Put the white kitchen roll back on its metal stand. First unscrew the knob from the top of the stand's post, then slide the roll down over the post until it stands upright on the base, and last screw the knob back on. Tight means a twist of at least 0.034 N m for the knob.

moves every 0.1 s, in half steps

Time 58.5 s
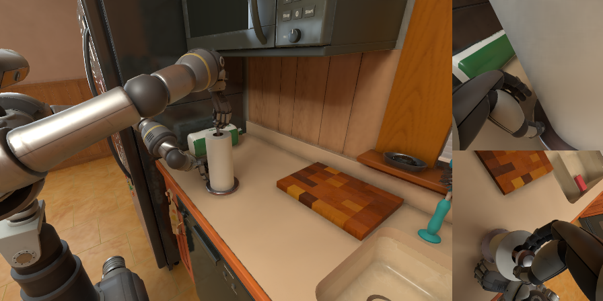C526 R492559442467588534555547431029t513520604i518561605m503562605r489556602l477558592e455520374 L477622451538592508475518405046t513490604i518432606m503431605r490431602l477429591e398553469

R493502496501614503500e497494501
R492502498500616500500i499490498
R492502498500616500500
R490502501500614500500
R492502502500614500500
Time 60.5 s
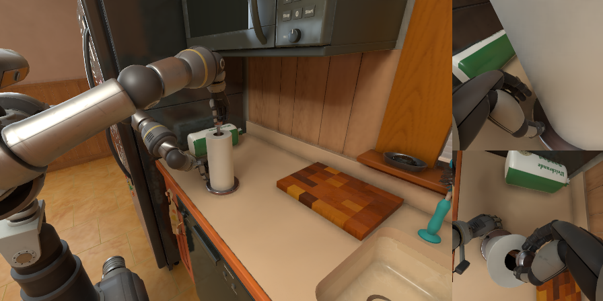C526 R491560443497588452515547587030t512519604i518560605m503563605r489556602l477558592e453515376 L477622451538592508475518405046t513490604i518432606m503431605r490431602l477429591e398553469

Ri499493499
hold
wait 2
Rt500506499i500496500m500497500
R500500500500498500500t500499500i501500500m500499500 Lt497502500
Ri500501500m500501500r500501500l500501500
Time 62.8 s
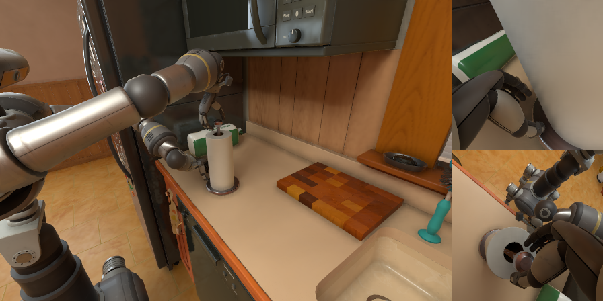C526 R491559441537588531426548452046t513510605i518569605m503569606r489569602l476570592e455520374 L477622451538592508475518405046t513490604i518432606m503431605r490431602l477429591e398553469

R509500501500386500500 Lt496503500
R509502501500386500500
R509502501500384500500e498492499
R508500502500384500500
R509498505501384498500
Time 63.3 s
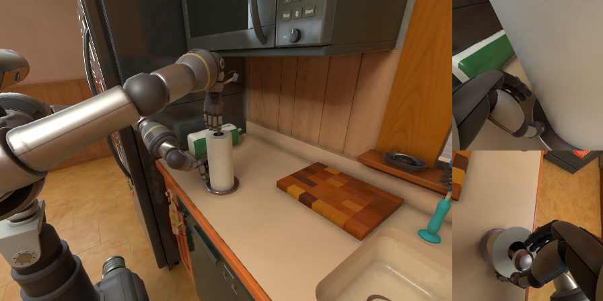C526 R492559442490588546508547412046t513510605i518569605m503569606r489569602l476570592e455519375 L477622451538592508475518405046t512490605i518432606m503431605r490431602l477429591e398553469

R508500507502384501500
R507500509500386500500
R504502509500386500500
R501502510500384500500
R499502509500384500500
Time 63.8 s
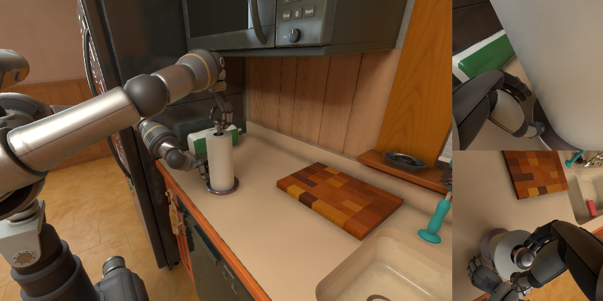C526 R492559443454588513581547466046t513510605i518569605m503569606r489569602l476570592e455520375 L477622451538592508475518405046t512490605i518432606m503431605r490431602l477429591e398553469

R499500509500384500500
R498500508502384501500 Lt497503499
R496500507500390500500
R495500504500410500500
R495500504500434500500
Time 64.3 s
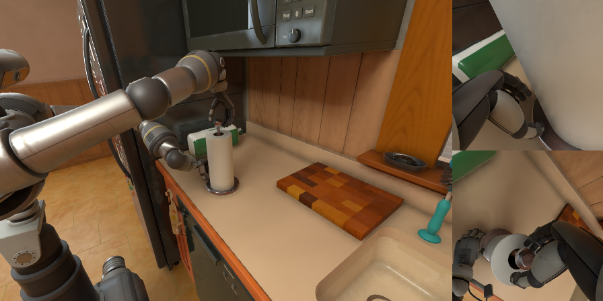C526 R491559443465588468572547551046t513510605i518569605m503569606r489569602l476570592e456522375 L477623451538592508475518405046t512490604i518432606m503431605r490431602l477429591e398553469

R499502502500464500500 Lt497502500
R500502500
hold
Lt497502501
Rt500502500i500498500m500498500r500498500
R503500499t500506500i500495500m500494500r500495500l500496500
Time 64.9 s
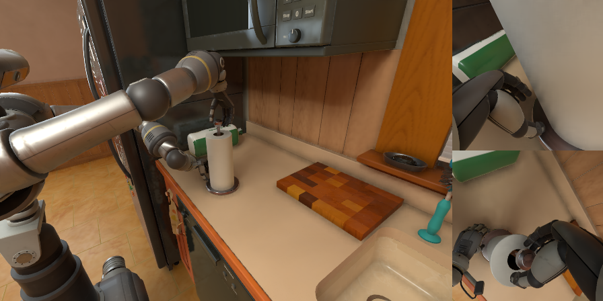C526 R491559443470588463563547562045t513511605i518569605m503568606r489569602l476570592e456522375 L477622451538592508475519405046t512490605i518432606m503431605r490431602l477429591e398553469

Rt500509500i500492500m500491500r500492500l500493500
Rt500511500i500490500m500490500r500490500l500491499
R502500501500502500500t500501500i500499500m501499500r500494500
Rt500504499i500498499m501499499 Lt498502500
R501500498500506500500t501513497i500494498m501497498
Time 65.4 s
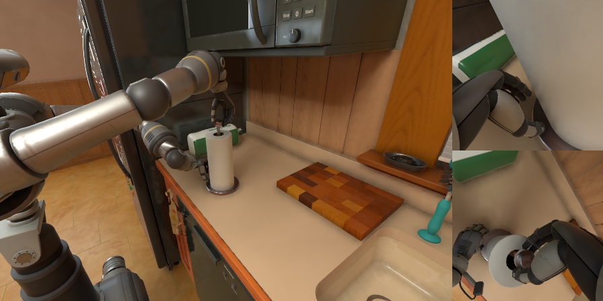C526 R491559443470588463563547561034t513517605i518563606m503563606r489558602l476560591e456522375 L477622451538592508475518405046t512490605i518432606m503431605r490431602l477429591e398553469

R501500498500524500500t502519495i500490498m500494498
R504500498500548500500
R505500496499578502500t501519495i499487498m500491498r500497500l500497500
R506502494499600502500
R504502493500608500500t500512497i499490498m500492498
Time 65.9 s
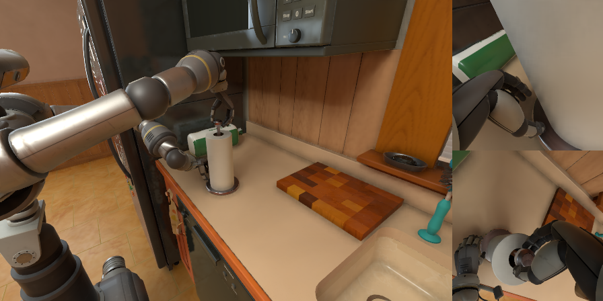C526 R492560443455588485586547518030t514520604i518562605m503562605r489556602l476558591e456521375 L477622451538592508475518405046t513490605i518432606m503431605r490431602l477429591e398553469

R502500492500610500500
R501500491499610502500m501493498e495490504
R498502492499612502500t499513497i500491499m501494499 Lt498502499
R497500493500612500500
R495500492502610501500
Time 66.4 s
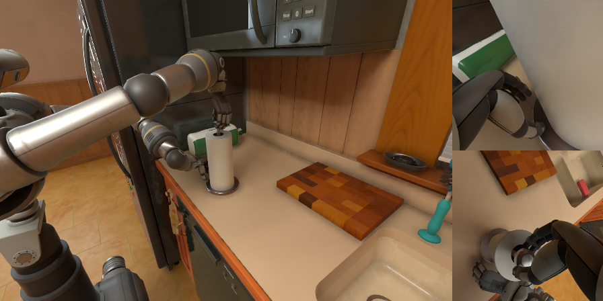C526 R492560442465588531559547435030t514519604i518562606m503562606r489555602l476557591e455520375 L477623451538592508475518405046t513490604i518432606m503431605r490431602l477429591e398553469

R494502494502610501500
R493502496499610502500
R492502498499612502500
R493502500500612500500
R493502500502610501500 Lt498501501
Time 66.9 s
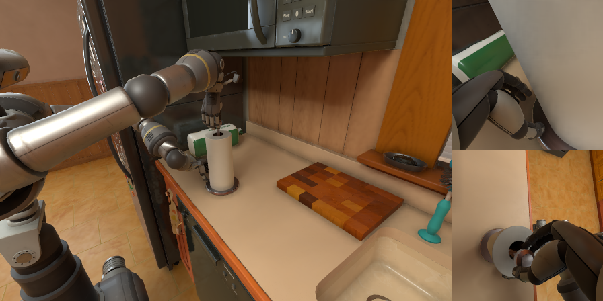C526 R492560442509588546473547416030t514519604i518561606m504562606r489555602l476557591e455520375 L477623451538592508475518405046t512491604i518432606m503431605r490431602l477429591e398553469

R493500503502610501500
R492500505500612500500 Lt499501501
R493502508498612499500
R495502509501610498500e500492500
R498502508501610498500e499490497
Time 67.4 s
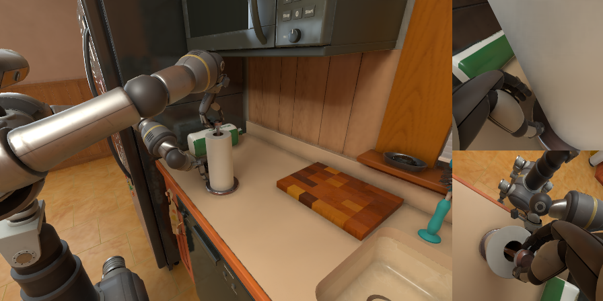C526 R491560442545588515414548481030t513518605i518561606m504561606r489555602l476557591e455520375 L477622451538592508475518405046t512490605i518432606m503431605r490431602l477429591e398553469

R499500509500612500500t500517496i499492498m500494498e496492502 Lt500501500
R501500510500612500500t500516496
R502500508500610500500t500517496
R505500508500606500500
R506500506498588499500
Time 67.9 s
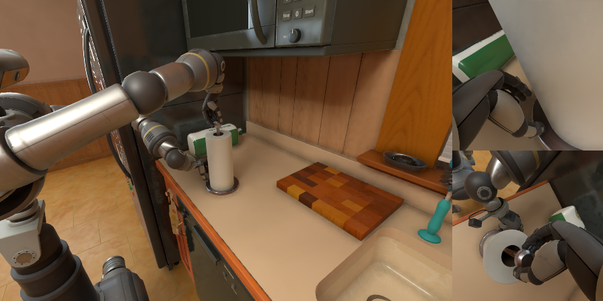C526 R491560442536588469440547565030t513519604i518561605m503562606r489555602l476557591e454518376 L477622451538592508475518405045t512490605i518432606m503431605r490431602l477429591e398553469

R504500505498568499500
R504502505499558497500
R505502503500558500500 Lt500501500
R505500503500554500500
R506502501498548499500 Lt500502500
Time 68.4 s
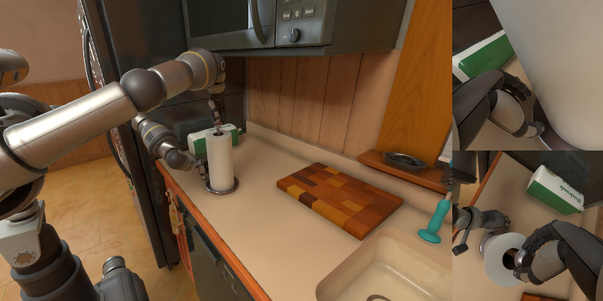C526 R491560443513588455485547587030t512519604i518561605m503562605r489555602l476557591e453517376 L477622451538592508475518405045t512490604i518432606m503431605r490431602l477429591e398553469

R504502500498540499500
R504502500498532499500t503517495i499491498
R504502500498520499500t505519495i499490498m500491498
Rt507520495
Rt508520494
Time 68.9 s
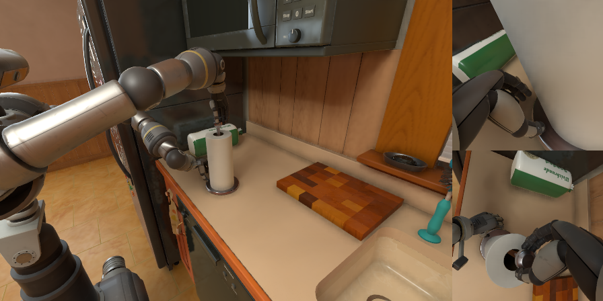C526 R491560443502588453507547588030t509519604i519561605m503563605r489555602l476557591e453516376 L477622451538592508475519405045t513490604i518432606m503431605r490431602l477429591e398553469

hold
Rt506516496i498492498m500493498
Rt502505499i499497499m500498499
Rt500499500i500501500m500501500
Rr500501500l500501500
R503500499500502500500i500501500m500501500r500502500l500502500 Lt499502500
Rt501500500i500501500m500501500r500502500
Rt500497500i500503500m500503500r500504500l500504500
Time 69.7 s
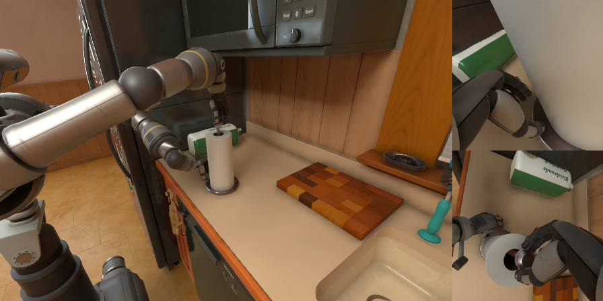C526 R491560443502588453507547588035t509517604i520563605m503565605r489557602l476559591e453516375 L477622451538592508475518405045t513490604i518432606m503431605r490431602l477429591e398553469

R502498501t502492500i499507500m500506500r500509500l500508500 L499504502
R502494501t502490500i498512500m500508500r500512500l500512501 L497502501
R500488500t503489500i498513500m500510500r500514500l501514500 L496498502
R498480499t502490500i499510500m500510500r500514500l501512498 L492492502t498502500
R497472498i500505500m500506500 L488484500
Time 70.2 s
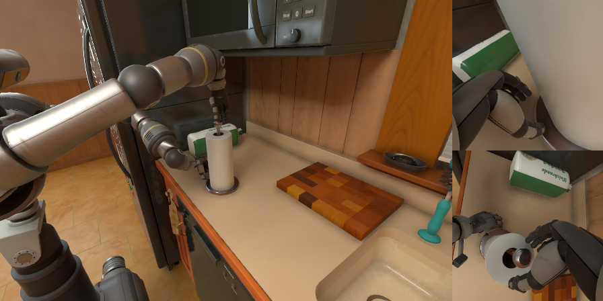C526 R491557443502588453507547588063t512503604i518578605m503578605r489577602l477578591e453515376 L476621451538592508475519405047t512491604i518432606m503431605r490431602l477429591e398552470

R494470494500498500500i500501500m500502500l500503499 L486480496t500499500
R485468486500494500500 L484482492
R477468477500488500500 L478484489
R468466467500484500500 L472484485
R461468460499482502500 L466486482
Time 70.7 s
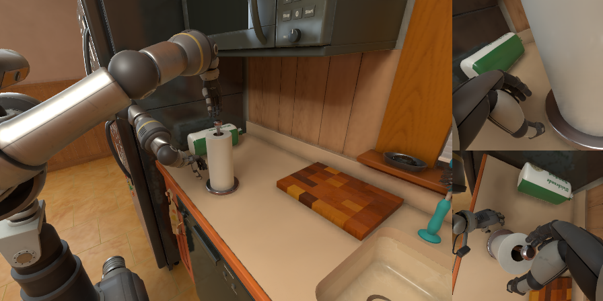C526 R485548437507588453499547588066t512500604i518579605m503579605r489579602l477580590e454508368 L470616449538592508475519405046t512490604i518432606m503431605r490431602l477429591e396549473

R455470454499480502500 L467488481
R455472454500478500500 L469488482
R461476460500480500500 L473490484
R468480467500484500500e498476457 L478492487
R478488478499490502500 L485496491
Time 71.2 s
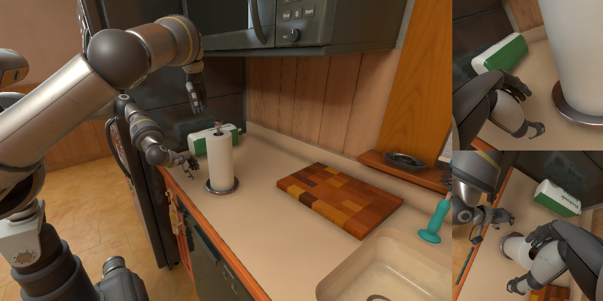C526 R475541426515588455484547587066t512500604i518579605m503579605r489579602l477580590e455500353 L462613444538592508475519405046t512490604i518432606m503431605r490431602l477429591e394547474

R486492485499494502500 L490498494
R494498494
hold
R500500500500500500500 L500500500
hold
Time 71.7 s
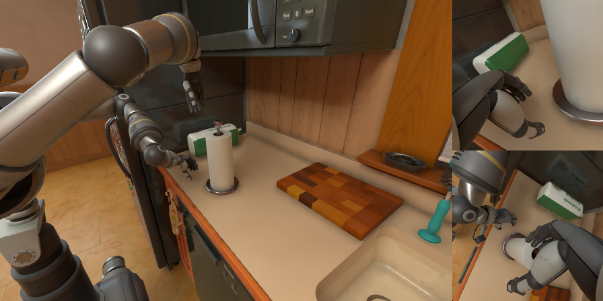C526 R473540425515588455482548586066t512500604i518579605m503579605r489579602l477580590e455499350 L461613444538592508475519405046t512490604i518432606m503431605r490431602l477429591e394546474

hold
hold
hold
hold
hold
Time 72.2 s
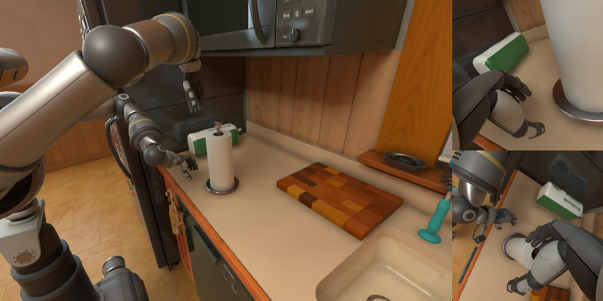C526 R474540425515588455482548586066t512500604i518579605m503579605r489579602l477580590e455499350 L461613444538592508475519405046t512490604i518432606m503431605r490431602l477429591e394546474

hold
hold
hold
hold
hold
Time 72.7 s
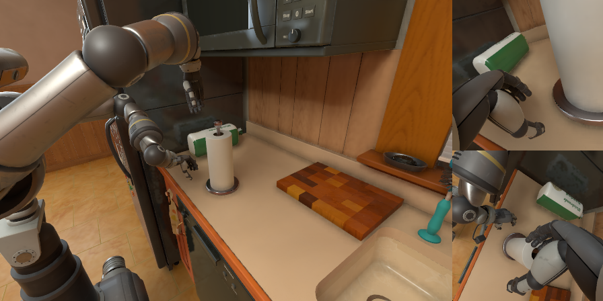C526 R474540425515588455482548586066t512500604i518579605m503579605r489579602l477580590e455499350 L461613444538592508475519405046t512490604i518432606m503431605r490431602l477429591e394546474

done
